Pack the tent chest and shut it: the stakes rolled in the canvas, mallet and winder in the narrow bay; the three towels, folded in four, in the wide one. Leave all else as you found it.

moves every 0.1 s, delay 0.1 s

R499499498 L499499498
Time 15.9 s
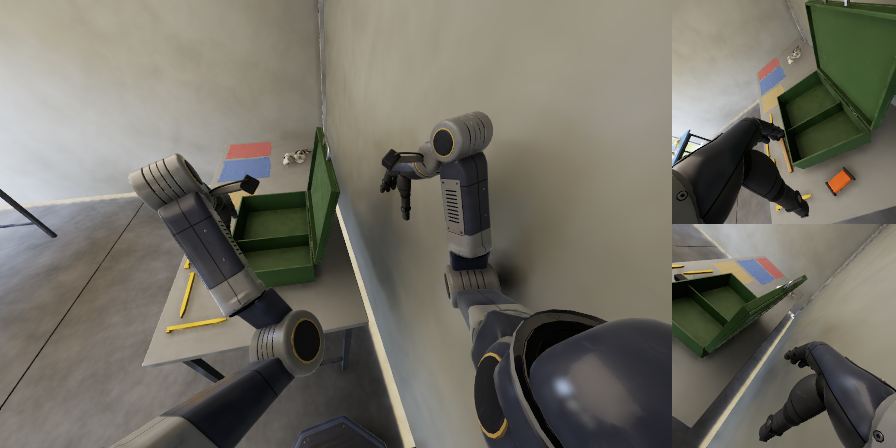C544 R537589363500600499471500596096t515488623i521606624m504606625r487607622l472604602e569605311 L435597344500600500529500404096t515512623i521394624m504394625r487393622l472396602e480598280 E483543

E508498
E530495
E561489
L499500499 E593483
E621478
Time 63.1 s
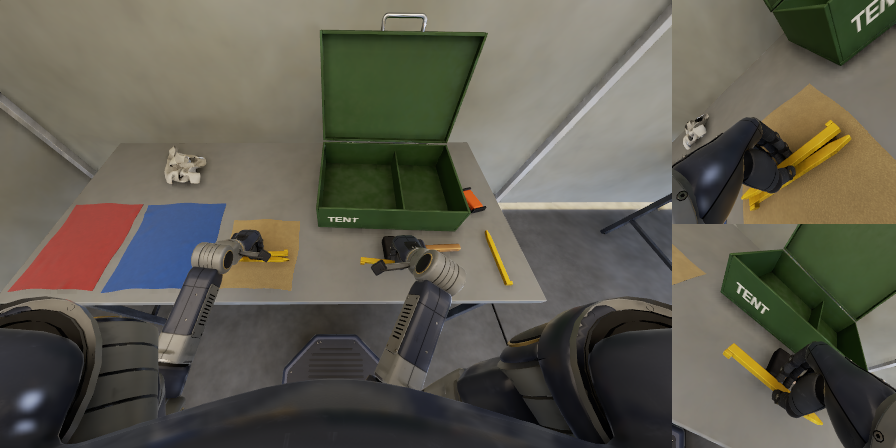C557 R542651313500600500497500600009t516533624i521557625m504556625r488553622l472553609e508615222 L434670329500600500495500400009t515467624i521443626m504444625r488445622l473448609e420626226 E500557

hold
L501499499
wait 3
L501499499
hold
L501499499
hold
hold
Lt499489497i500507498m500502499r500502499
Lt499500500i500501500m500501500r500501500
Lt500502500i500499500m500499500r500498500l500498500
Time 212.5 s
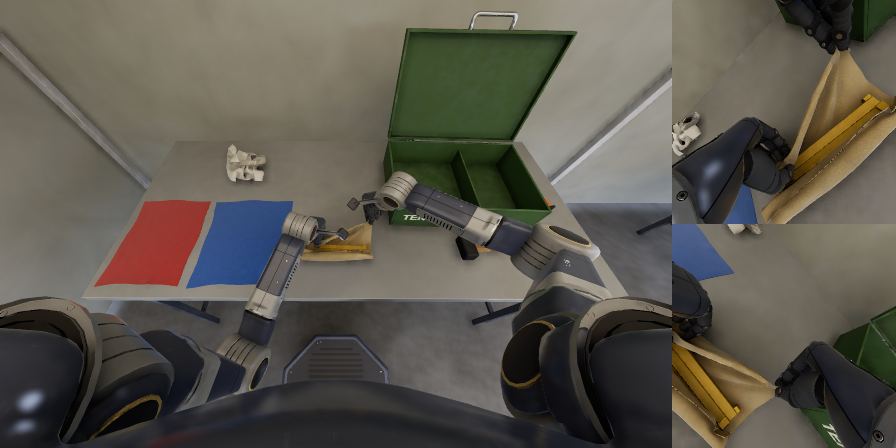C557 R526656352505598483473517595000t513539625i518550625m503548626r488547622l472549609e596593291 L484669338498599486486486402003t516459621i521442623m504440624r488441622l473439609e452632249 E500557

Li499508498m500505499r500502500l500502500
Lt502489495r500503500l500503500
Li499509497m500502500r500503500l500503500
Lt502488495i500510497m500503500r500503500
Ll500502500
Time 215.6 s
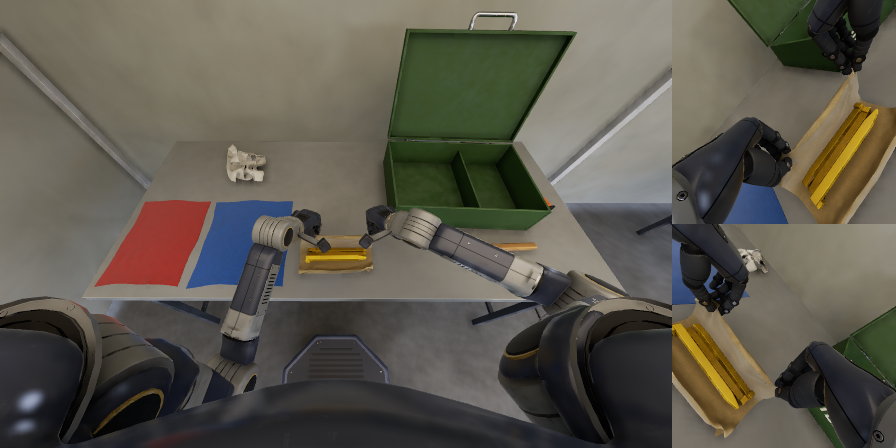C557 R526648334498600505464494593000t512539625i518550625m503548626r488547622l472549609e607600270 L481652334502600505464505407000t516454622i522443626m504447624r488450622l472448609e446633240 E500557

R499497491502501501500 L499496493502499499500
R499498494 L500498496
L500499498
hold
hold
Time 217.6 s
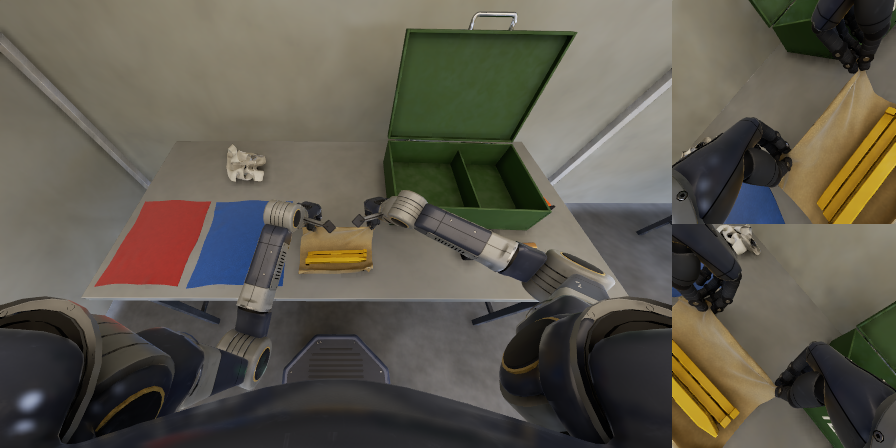C557 R527655348501600495472505596000t513539625i518550625m503548626r488547622l472549609e599599282 L480659347499600495471495404000t516454621i522443626m504447624r488450622l472448609e453632254 E500557

R500515514498502499500 L499517511498498501500
R500514512498501499500 L499517510498499501500
R499511509498501499500 L500515507498499501500
R499509506 L500512505
R500505503 L500507502
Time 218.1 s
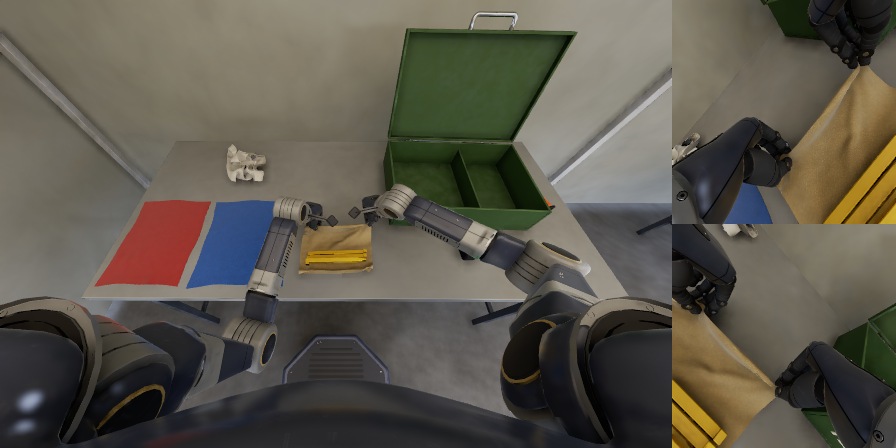C557 R526662355503599490474510596000t513539625i518550625m503548626r488547622l472549609e594600287 L480669352497599490474490404000t516454621i522443626m504447624r488450622l472448609e455630259 E500557

L500502499500500500500
hold
hold
hold
L499499500
Lt501488494i498512495m500503498r500498500l500498500
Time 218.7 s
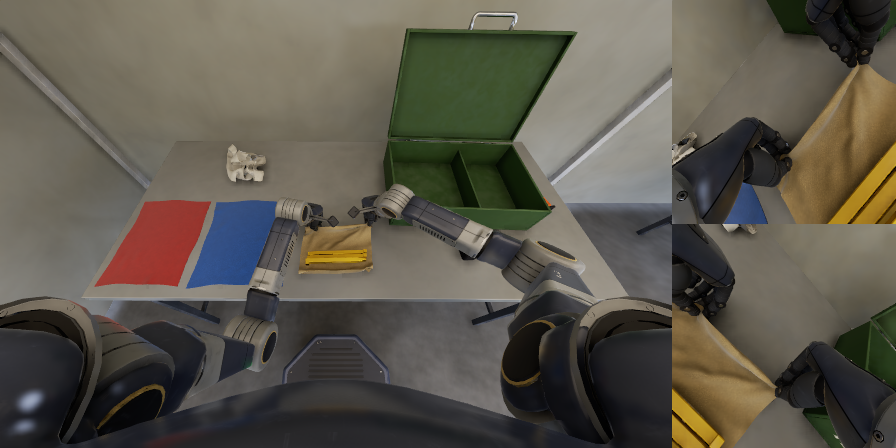C557 R527663355503600490474510596000t512539625i518550625m503548626r488547622l472549609e594600287 L480670352497599490474490404000t516454621i522443626m504447624r488450622l472448609e455630259 E500557

Lt500502499i499502498m500495500r500491500l498491501
Lt499517503i499491500m500486501r500483501l499486501
Lt499521503i500488500m500486501r500487500l500485500
Lt499520503i500487501m500488501r500491499l501490499
Lt500510501i500494500m500495500r500494499l501493499
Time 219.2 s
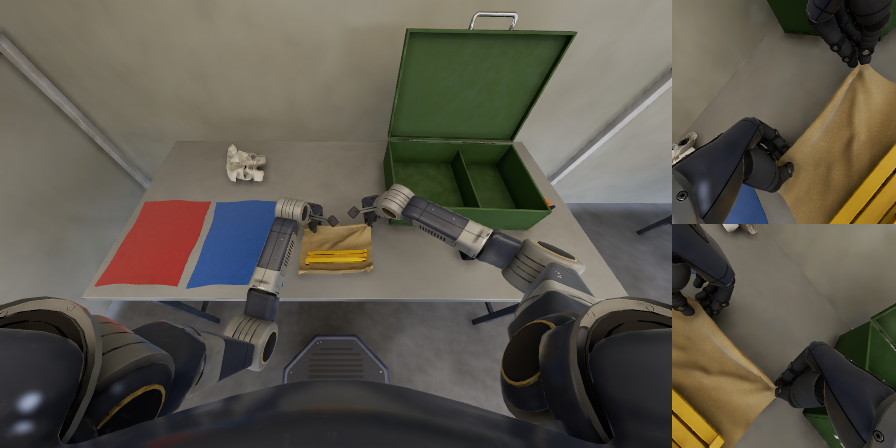C557 R527663355503600490474510596000t512539625i518550625m503548626r488547622l472549609e594600287 L480670353497599490474490404021t515470624i521434625m504434625r488435622l471433610e455630259 E500557

Lt500503500i500499500l501496500
hold
hold
hold
hold
L500493499t500502500i500498500m500498500r500498500l500498500
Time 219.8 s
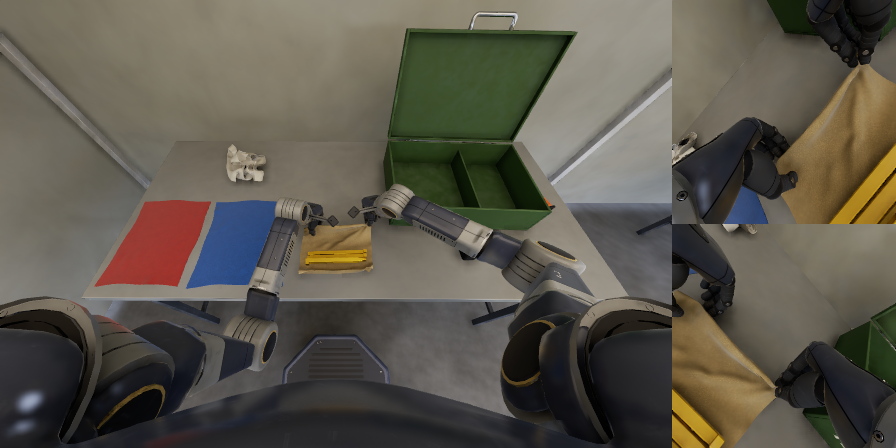C557 R527663355503600490474510596000t512539625i518550625m503548626r488547622l472549609e594600287 L480670353497599490474490404030t515476624i521431625m504431625r488430621l472428609e455630259 E500557

L500487498501499500500t500503500i500497500m500497500r500497500l500497500
L499483497503498499500
L500481494503498499500r500499500l500499500
L503481482505497499500
L506483469507496498500t500499500r500501500l500501500
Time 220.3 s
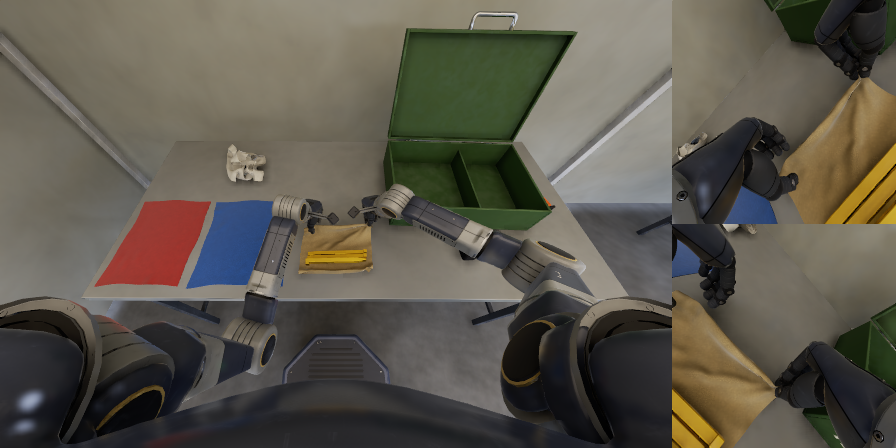C557 R527663355503600490474510596000t512539625i518550625m503548626r488547622l472549609e594600287 L481662351498600494476494403035t515478624i521428625m504428625r488427621l472425609e454631257 E500557

L510488458507495498500t500495500i500503500m500501500
L513493453507494499500t500498500i500502500m500502500r500502500l500502500
L517498452506493499500t501494499i500504499
L521503454505492499500t500500501i500502500m500502500r500503500l500503500
L522506459503492499500t500497500i500502500m500501500
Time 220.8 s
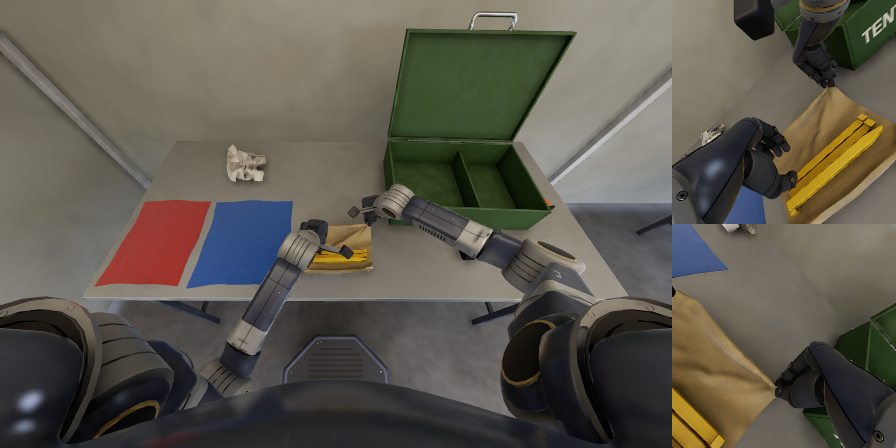C557 R527663356503600490474510596000t512539625i518550625m503548626r488547622l472549609e594600287 L490658326501600509489509401028t515473624i521432625m504430625r488430621l472428609e441632235 E500557

L520507464502493500500t501491498i500505499m500502499r500503500l500503500
L515508474501495500500t500497499i500501500m500501500
L511510482500496500500t500493499i500503500m500502500r500502500l500502500
L508510489500497500500t499503501i500498501m500499501
L505509493500498500500t500495499i500503499m500501500
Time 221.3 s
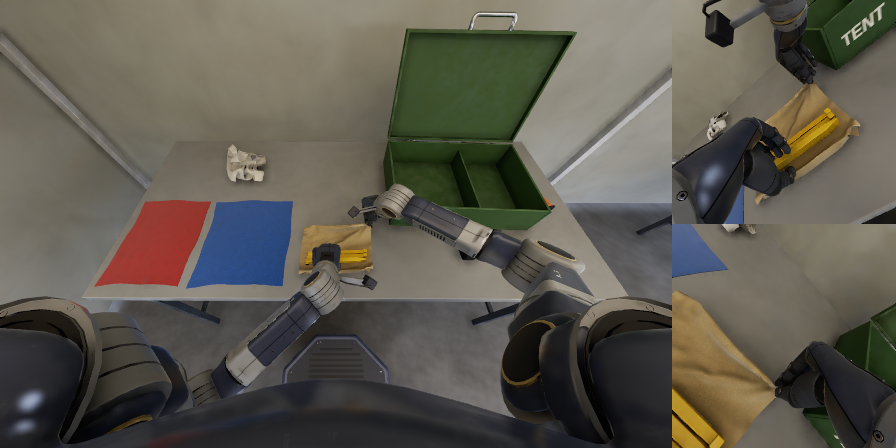C557 R527663356503600490474510596000t512539625i518550625m503548626r488547622l472549609e594600287 L497663313500599511499511401019t515467623i521434625m504432625r488433621l472431609e437632232 E500557

L502506496t500505501i500499500m500502500
hold
hold
hold
L499504500499499500500
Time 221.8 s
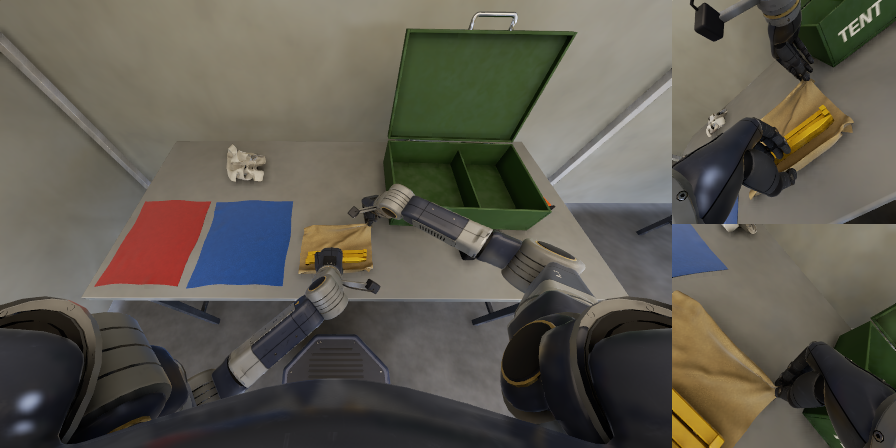C557 R527663356503600490474510596000t512539625i518550625m503548626r488547622l472549609e594600287 L498664313500599511499511401023t515472624i521434625m504434625r488433621l472431609e437632232 E500557

L499510500497499500500i500499500m500499500
L500512501497499500500t500496499i500501500m500501500
L500511501t499500500r500501500l500501500
L500510500499499499500t500496499m500501500
L499509500t501491498i500504499m500502499
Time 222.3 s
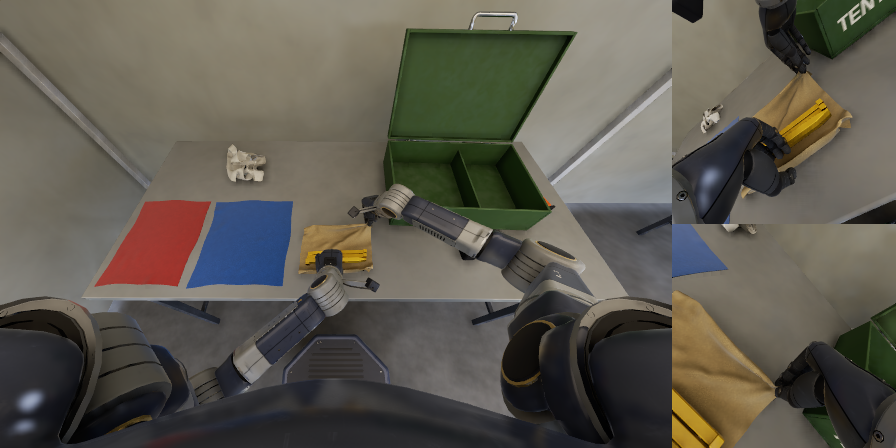C557 R527663356503600490474510596000t512539625i518550625m503548626r488547622l472549609e594600287 L498670313500600507501507400021t515470624i521434625m504435625r488434621l472432609e437632233 E500557

L499508499t500501501i500500501m500499501
L499509499
L500504501500500500500
L499500500t500503500
Li500500499
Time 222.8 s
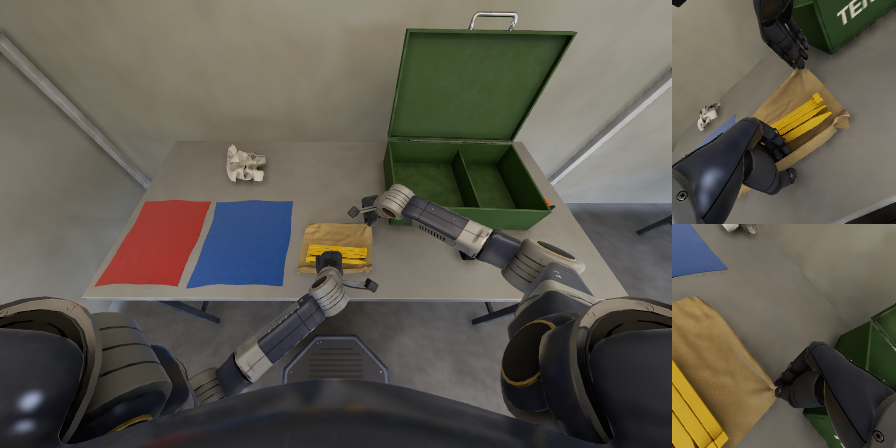C557 R526663356503600490474510596000t512539625i518550625m503548626r488547622l472549609e594600287 L498673313500600507502507400022t515471625i521434626m504434625r488434621l472432610e437632233 E500557

hold
Lt500496500i500506500m500505500r500503500l500505500
Li500504500r500504500l500506500
Lt500496500i500505500m500506500r500504500l500506500
Lt500496500i500506500m500506500r500504500l501506500
Lt500496500m500506500r500504500l501506500
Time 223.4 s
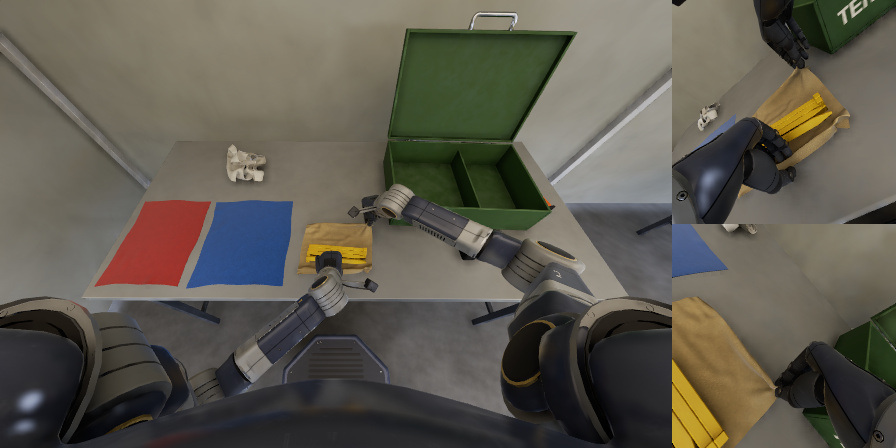C557 R527663356503600490474510596000t512539625i518550625m503548626r488547622l472549609e594600287 L498673313500600507502507400013t515468624i521440625m504440626r488438621l472438610e437632233 E500557

Lt500496500i500505500m500506500r500504500l500506500
Lt500496500i500506500m500506500r500504500l500506500
Lt500496500i500506500m500506500r500504500l500506500
Lt500496500i500507499m500506499r500504500l500506500
Lt500495500i500506498m500505499r500504500
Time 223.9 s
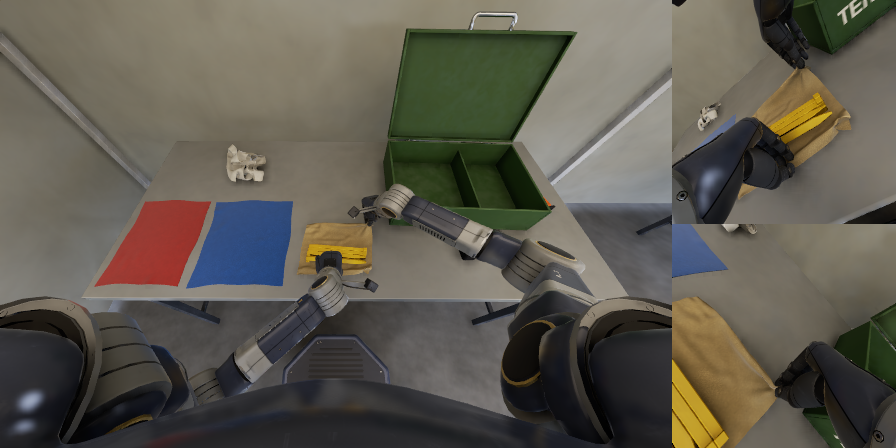C557 R527663356503600490474510596000t512539625i518550625m503548626r488547622l472549609e594600287 L498673313500600507502507400000t515462624i521448626m504449626r488444621l472448610e437632233 E500557

Lt500495500r500505500
Lt500494500m500502500r500505500
Lt500493499i499503499r500505500
Li499501500m500501500r500504500
Lt501491497i499505499m500503499
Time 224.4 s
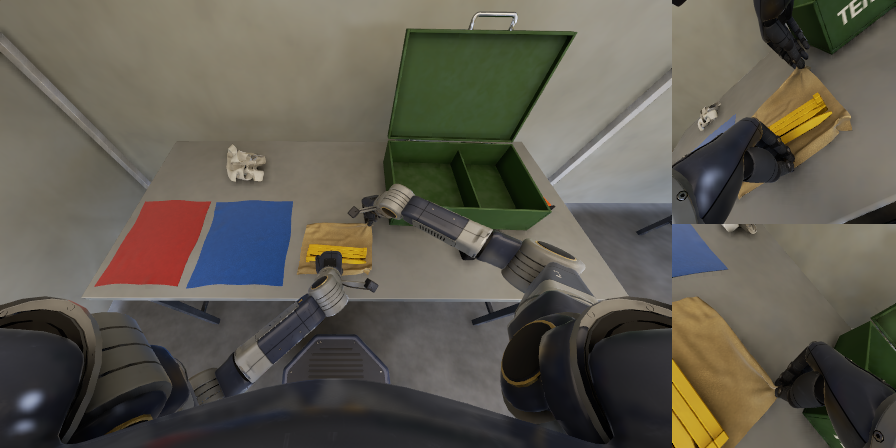C557 R527663356503600490474510596000t512539625i518550625m503548626r488547622l472549609e594600287 L498673313500600507502507400000t515459626i522449626m504452626r488451622l472451610e437632233 E500557

Lt501485494i499509497m500505498
Lt502478490i498513494m501507496
L500497500i498513495
L500495502499500500500
L500493503498500500500t503481492
L499493503498500500500
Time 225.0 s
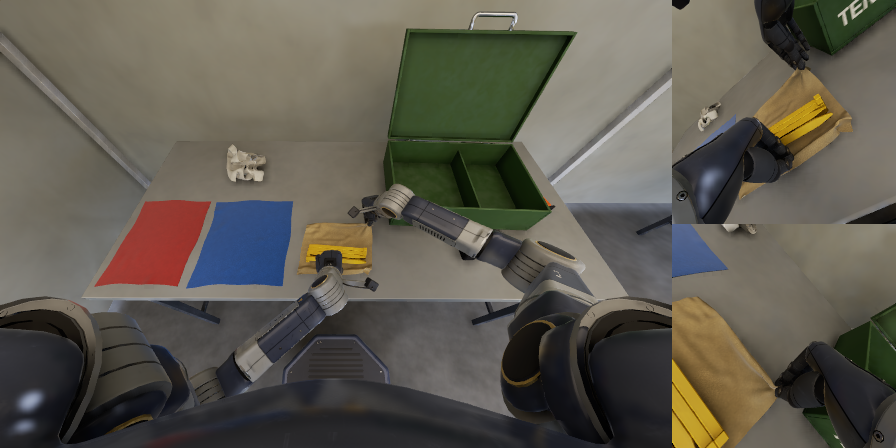C557 R527663356503600490474510596000t512539625i518550625m503548626r488547622l472549609e594600287 L498671314500600506502506400000t514455624i521449626m504453626r488453622l472451610e439632234 E500557

L499493502
L500495501499500500500
L500497500t501501500i500501499m500497499r500496500l500496500
Lt500502500i500499500m499497500
Lm499497500
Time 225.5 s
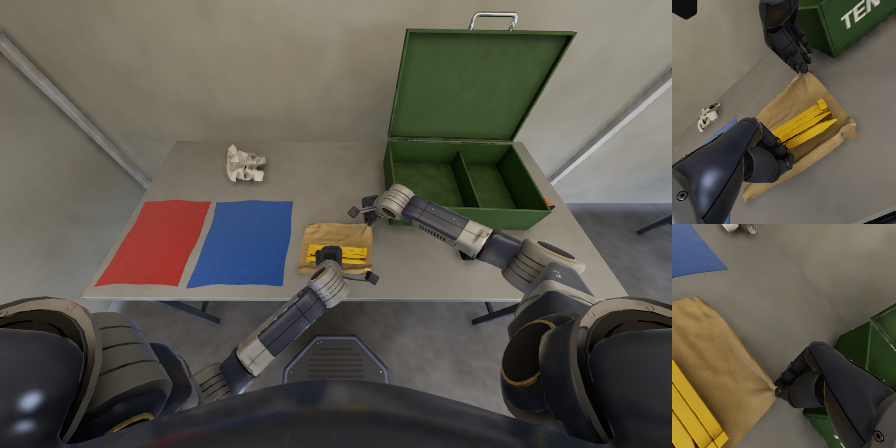C557 R527663356503600490474510596000t512539625i518550625m503548626r488547622l472549609e594600287 L498669315500600504502504400000t515456624i521449626m504452625r488453621l472450610e440632235 E500557

Lt500498499i500500499m499499500
Lt501496499
hold
hold
hold
Lt501497499m501501500
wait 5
Li501498501
hold
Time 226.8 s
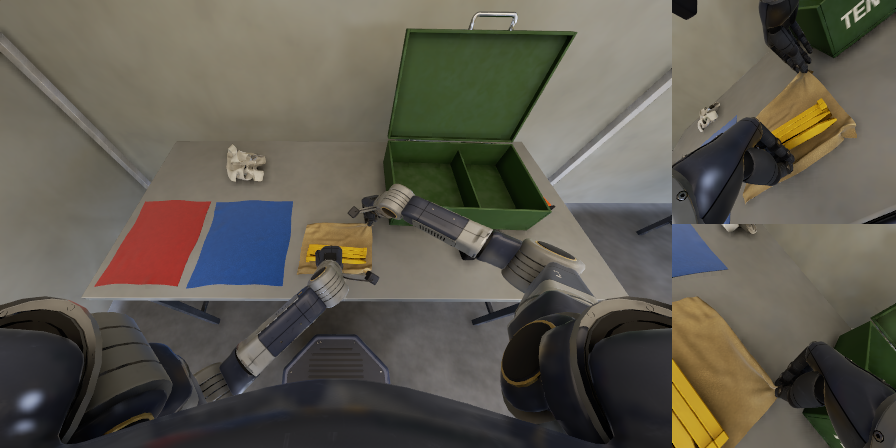C557 R527663356503600490474510596000t512539625i518550625m503548626r488547622l472549609e594600287 L498669315500600504502504400000t514460625i521451625m504450625r488449622l472447610e440632235 E500557

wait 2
Lt500497499
Li499501500
hold
Lt500496499i499502499
hold
Lt501495499
Li500502499m500501499
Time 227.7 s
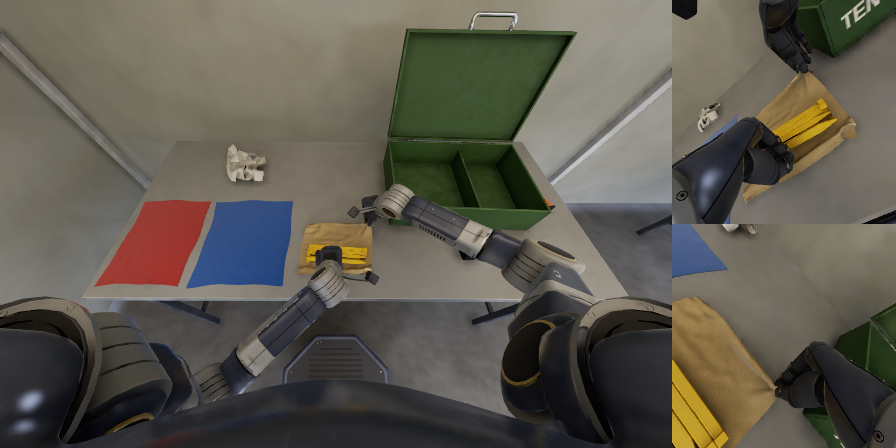C557 R527663356503600490474510596000t512539625i518550625m503548626r488547622l472549609e594600287 L498669315500600504502504400000t514458624i521449626m504450626r488449622l472447610e440632235 E500557

Li500503499
hold
hold
hold
Li499503499
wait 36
Li500502499
hold
hold
Li500503499
hold
hold
Li499503499
hold
hold
hold
hold
hold
hold
hold
hold
L499500498501501500500t500497498i500502499r500499500
Lt500500499i500500499m500499500r500498500l500498500
L500501497501501500500t500509500i501489501m500491500r500492500l500493500
L500501497502502500500t500506500i500495500m500495500r500495500l500495500
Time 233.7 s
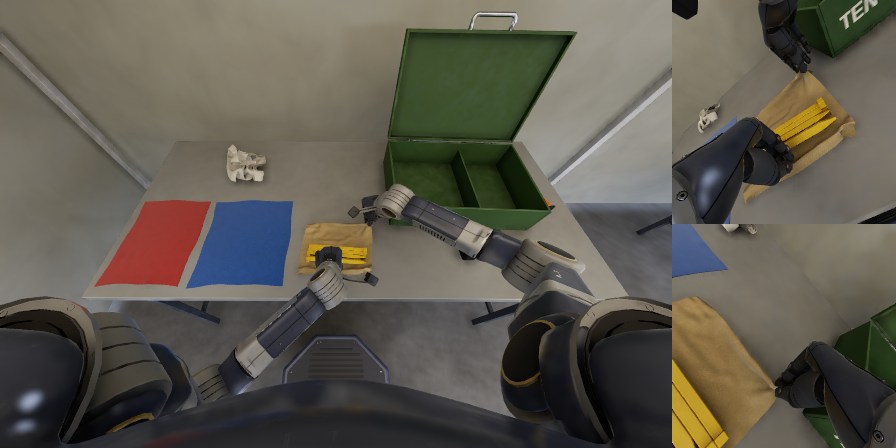C557 R527663356503600490474510596000t512539625i518550625m503548626r488547622l472549609e594600287 L498669315500600505500505400000t514459624i522446625m504447625r488447621l472445610e439632234 E500557

L500502497502502500500t500512500i500489500m500489500r500489500l500490500
L500502497t501504500i499498499m500496500r500496500l500495500
L499503498501501500500t501507501i499494500m500493500r500493500l501493500
L499504499
L499506499
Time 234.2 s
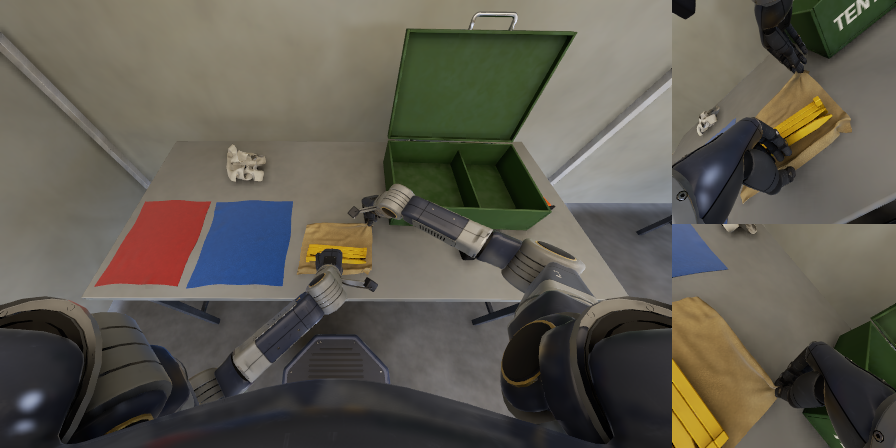C557 R527663356503600490474510596000t512539625i518550625m503548626r488547622l472549609e594600287 L498671314500600507498507400017t514469624i521437625m504437625r487437621l472435610e438632233 E500557

L499507499
L500505499
L500503500
L500504499
L499504499
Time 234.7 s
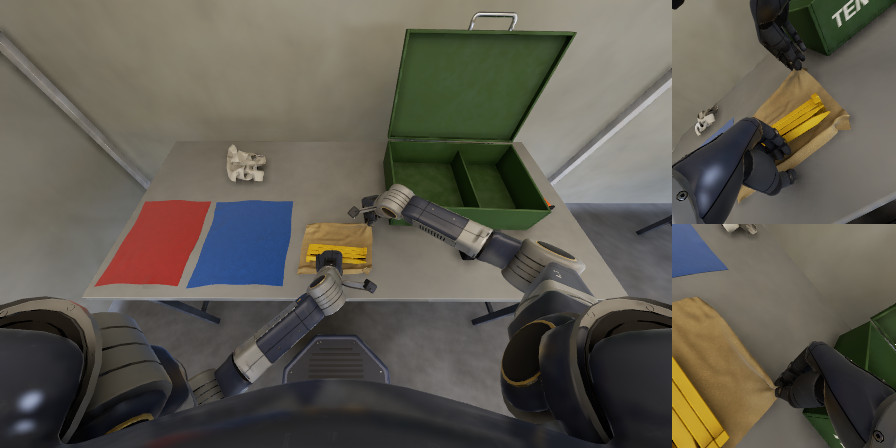C557 R527663356503600491474510596000t512539625i518550625m503548626r488547622l472549609e594600287 L498673314500600507498507400021t514471625i521435626m504436625r487435621l473433610e437632233 E500557

Lt502500499
hold
hold
Lm500499500
Lt503499501
Lt502498501i500505500m500503501r500504500l500505500
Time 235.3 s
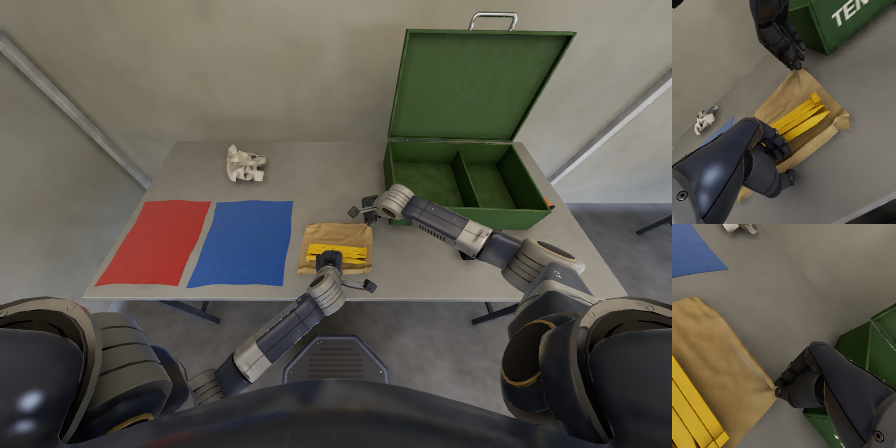C557 R527663356503600490474510596000t512539625i518550625m503548626r488547622l472549609e594600287 L498673314500600507498507400021t514472624i521435626m504435625r487435621l473433610e437632233 E500557

Lt501497501i500506500m500504501r500505500l500506500
L499504500t501496500i500506500m500505500r500505500
Lt501495500i500506499m500506499r500505500l500506499
L499504501t501494500i500506500m500506500r500505500l500506500
Lt501494500i500506500m500505500r500505500l500506500
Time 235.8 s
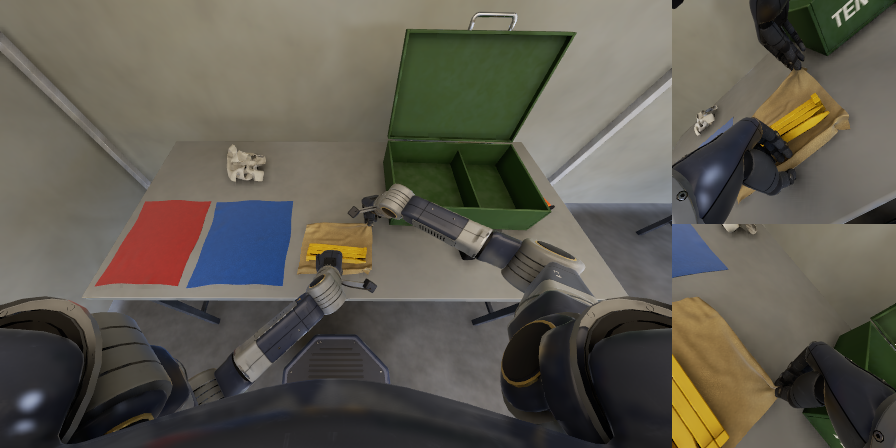C557 R527663356503600491474510596000t512539625i518550625m503548626r488547622l472549609e594600287 L498673314500600507498507400015t514471625i521442626m504441626r487441622l473440610e437632233 E500557

Lt501493500i500505500m500505500r500505500l500505500
L499504500501500500500t501492499i500506499m500506499r500505500l500506500
Lt501492499i500506499m500506500r500505500l500506500
Lt501492499m500505500r500505500l500504500
L499504500m500504500r500505500
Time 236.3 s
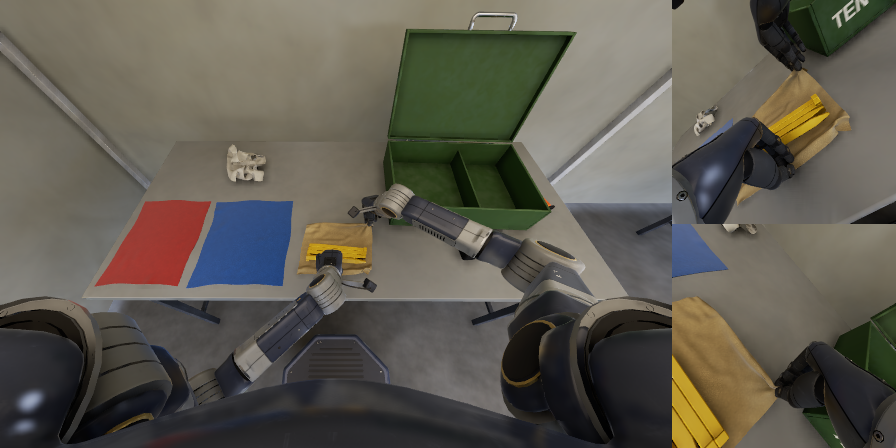C557 R527663356503600491474510596000t512539625i518550625m503548626r488547622l472549609e594600287 L498673315501600508498508400000t515463625i521450625m504449625r487448622l472449610e437632233 E500557

Lt500494500
Lt501493499
L498504500t501492499
Li500501500
Lt501491497i499504499m500503499
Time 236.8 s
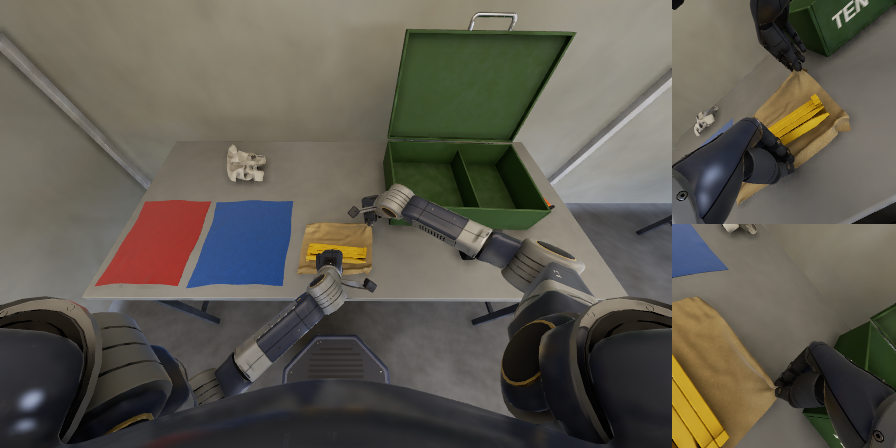C557 R527663356503600491474510596000t512539625i518550625m503548626r488547622l472549609e594600287 L498673315501600508497508400000t514461626i521450625m504452626r487453622l472451610e437632233 E500557

Lt501487495i499507497m500504498
Lt502486495
hold
hold
L499501500
L499499500498500500500t501491497i499505498m501501499r500498500l500499500
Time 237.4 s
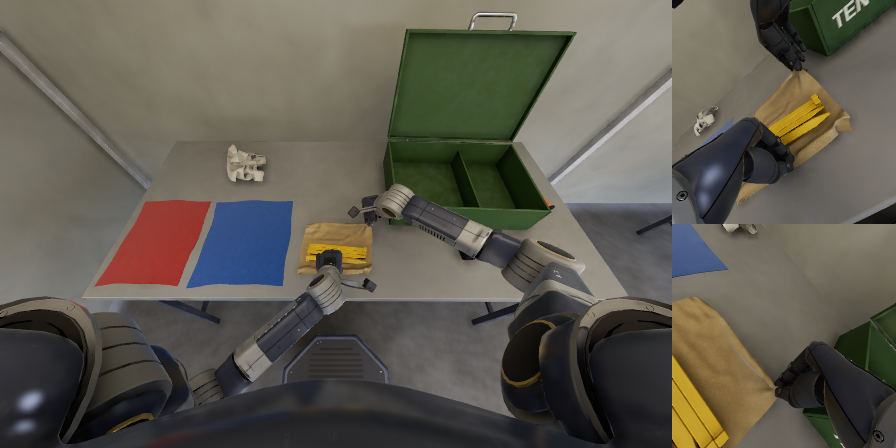C557 R527663356503600491474510596000t512539625i518550625m503548626r488547622l472549609e594600287 L498673315501600508498508400000t514458625i521450625m503453625r487453622l472451610e437632233 E500557

L499497500497500500500t501500499i500498500m500494500r500492500l499494500
L500495499496500500500t501501499i500497500m500494500r500493500
L500496499496500500500t501510500i500494499m500489500r500490500l499485501
L499497498497500500500t500503500i500497500m501496500r500496500l501495500
L499498498497500500500t500510500i500489500m501490500r500491500l501493499
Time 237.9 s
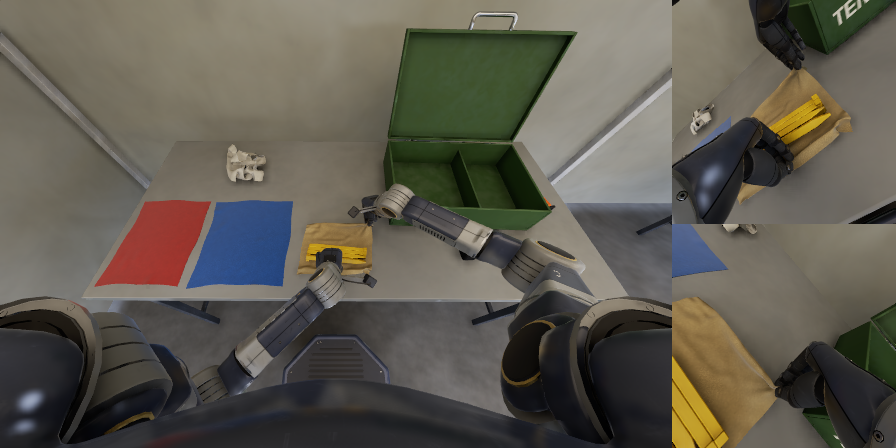C557 R527663356503600490474510596000t512539625i518550625m503548626r488547622l472549609e594600287 L498672314500600502498502400000t515460624i521447625m503446625r487446622l471444610e439632234 E500557

L499498497496500500500t500503500i500495501m500496500r500496500l501498499
L500498497496500500500t500511500i500488500m500488500r500488500l500490500
L500499496497500501500t500503500i500497500m500497500r500497500l500496500
L499500496497500501500t500509500i500491500m500491500r500491500l500490500
L499500496
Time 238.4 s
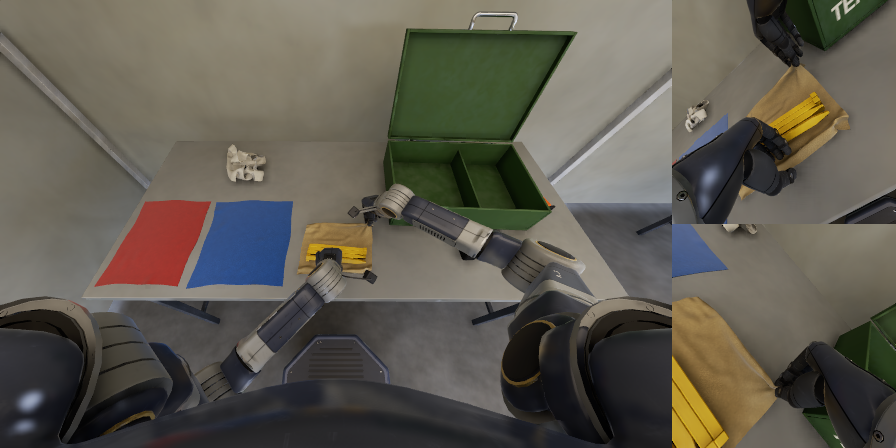C557 R527663356503600490474510596000t512539625i518550625m503548626r488547622l472549609e594600287 L498671313500600495498495400022t515472624i521435625m504434625r487434622l472433609e441632236 E500557

L499499498
hold
hold
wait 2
R500500501 L500500500 B499500500
R500500502 L500500502 B497500500
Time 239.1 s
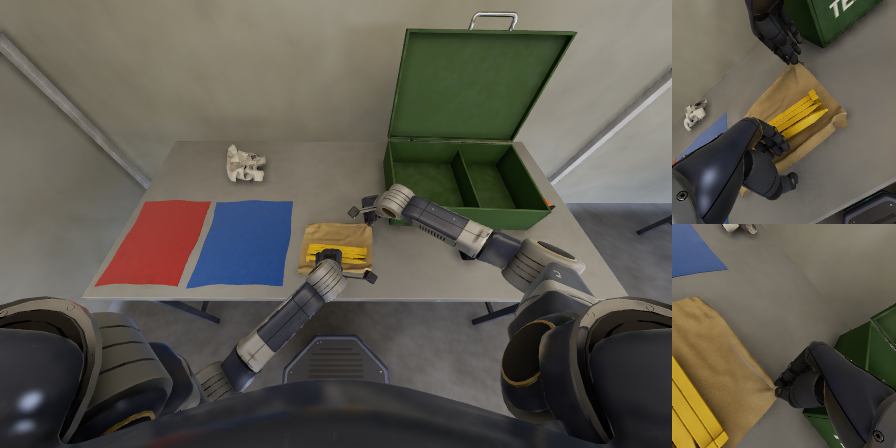C557 R527663356503600490474510596000t512539625i518550625m503548626r488547622l472549609e594600287 L498671312499600494498494400033t515477624i521429626m504429625r487428622l472426609e440632236 E500557

R500499504 L500499504 B496500500
R500498505 L499499506 B494500500
R499499507 L499500507 B492500500
R499499509 L500500508 B490500500
R500499510e495494510 L500499510 B489500500
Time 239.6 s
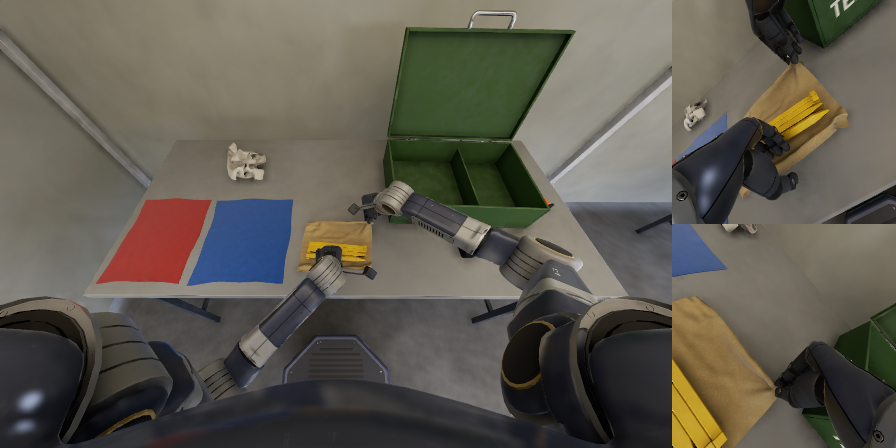C557 R526663359503599490474510596000t512539625i518550625m503548626r488547622l472549609e593599288 L498671315499600494498494400033t515477624i521429626m504429625r487428622l472426609e442633237 E500557

R500499511 L500499512 B488500500
R499500513500500500500 L499499513 B487500500
R500500514 L499500514 B485500500
R500499514 L500500514 B485500500
R500498514 L500499514 B484501500
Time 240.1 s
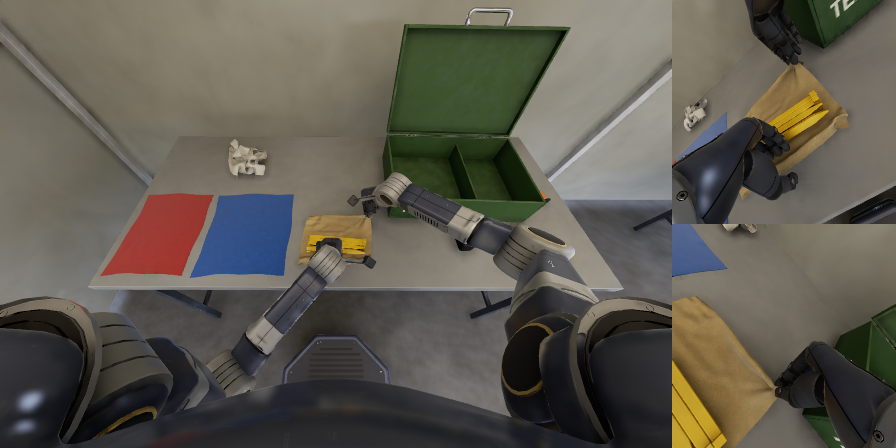C557 R527664365503599490474511596000t512539625i518550625m503548626r488547622l472549609e590597293 L498671322499600493498493400033t515477624i521429626m504429625r487428622l472426609e445633241 E500557

R499499516 L500499516 B484501500
R500499516 L499499516 B484500500
R500499515 L499499515 B484500500
R500499515 L500500515 B484500500
R500499514 L500500515 B485500500
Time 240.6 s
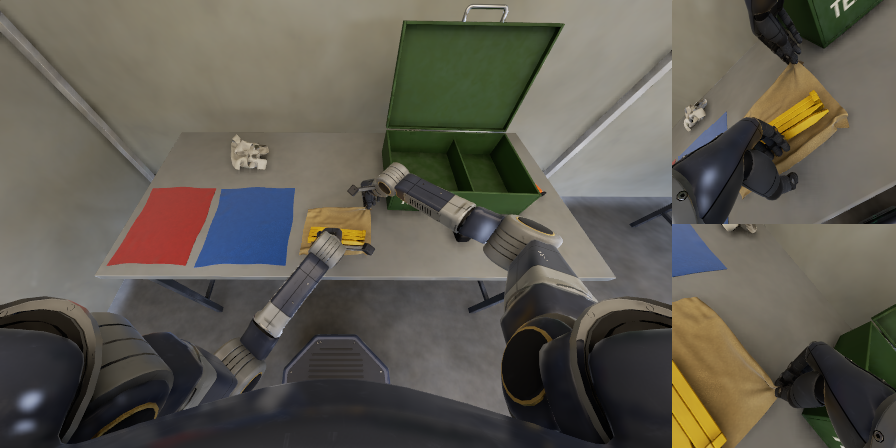C557 R527663374503599490474510596000t512539625i518550625m503548626r488547622l472549609e586595297 L498671331499600494497494400033t515477624i521429626m504429625r487428622l472426609e450633246 E500557

R500499514e490493510 L500499514 B486500500
R499499513 L500499513 B486500500
R500499512 L499500512e509498507 B487500500
R500499510 L499499510 B489500500
R500499509 L500499508 B490500500
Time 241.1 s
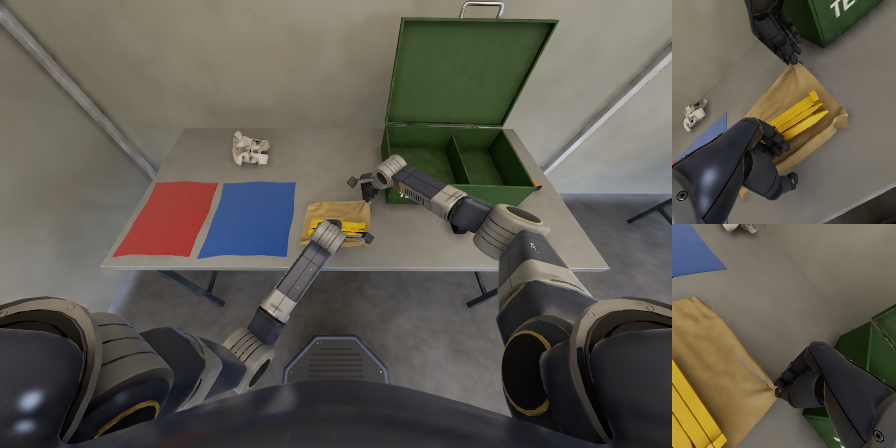C557 R527663383503599490474510596000t512539625i518550625m503548626r488547622l472549609e580593302 L498671339499600494498494400033t515477624i521429626m504429625r487428622l472426609e454632252 E500557

R499500508 L500500508 B492500500
R499499506 L500500506 B494500500
R500499503 L499499504 B495500500
R500500502 L499499502
L500499500
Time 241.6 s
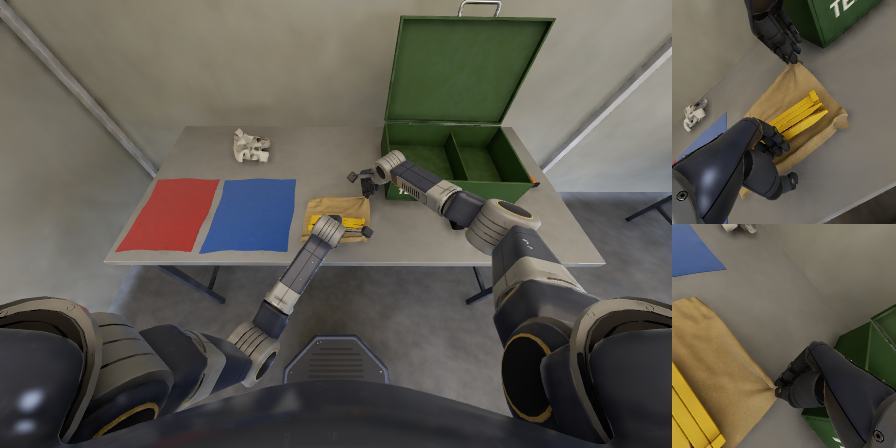C557 R527663386503599490474510596000t512539625i518550625m503548626r488547622l472549609e577592304 L498671343499600494498494400033t515477624i521429626m504429625r487428622l472426609e455631254 E500557

hold
hold
hold
hold
L499500497501500500500
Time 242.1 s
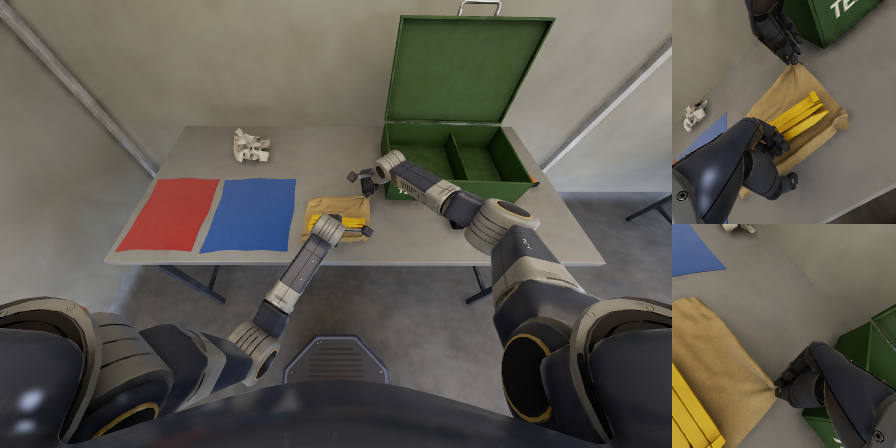C557 R527664387503599490474510596000t512539625i518550625m503548626r488547622l472549609e577592304 L498671343500600494498494400033t515477624i521429626m504429625r487428622l472426609e456631254 E500557

L499502496
R499499498 L500503496501500499500
R499499497 L500503497
R500499497 L499503497501500500500
R500499497 L499502498
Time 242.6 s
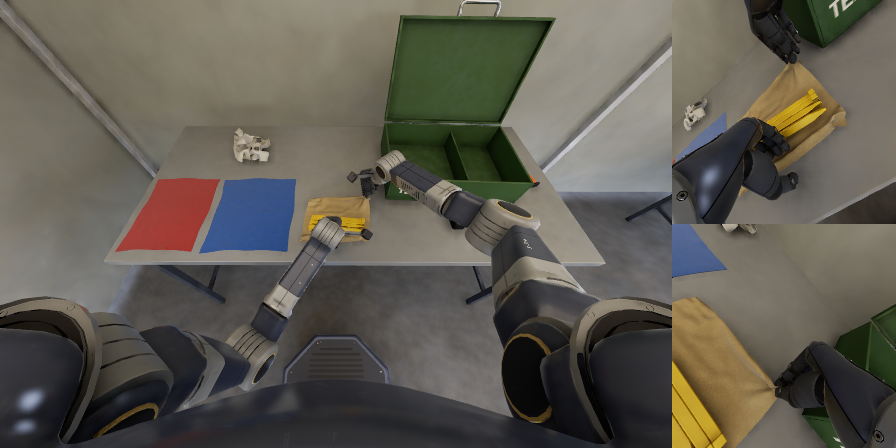C557 R527663386503599490474510596000t512539625i518550625m503548626r488547622l472549609e577592304 L498672342500600495498495400033t515477624i521429626m504429625r487428622l472426609e454632253 E500557

R500499497 L500502499
R500500497
hold
Li500499500
hold
